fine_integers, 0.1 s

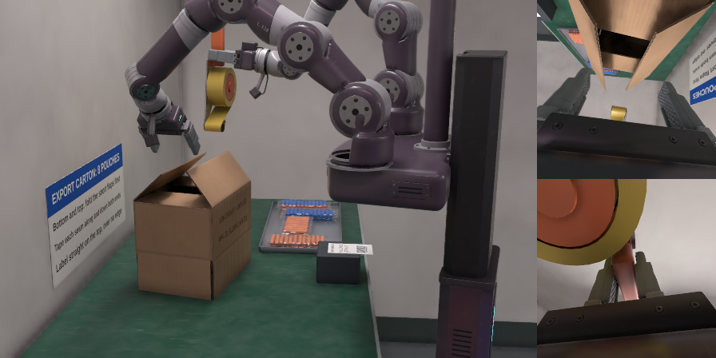R 573 -242 561, 99 7 11, -7 100 0, 26. L 536 66 362, 4 -67 -74, 100 7 -1, 94. Base. Camera -233 1458 658, 35 -91 -23, -93 -36 0
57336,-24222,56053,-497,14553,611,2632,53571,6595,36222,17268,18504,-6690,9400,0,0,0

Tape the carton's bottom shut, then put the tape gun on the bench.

57326,-24511,56155,-533,14484,584,33,53508,6384,36268,17290,18512,-6659,9400,0,0,0
